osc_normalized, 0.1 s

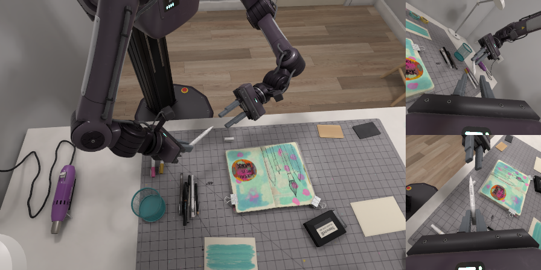R 447 -313 129, 26 58 -77, 96 -14 22, 10. L 479 -168 140, -23 -96 -16, -77 7 64, 29. Camera 656 -494 718, -30 36 -88, 76 65 1

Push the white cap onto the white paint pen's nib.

[0.000, 0.000, 0.000, 0.000, 0.000, 0.000, 1.00, 0.013, 0.009, -0.012, 0.028, -0.074, -0.075, 0.49]
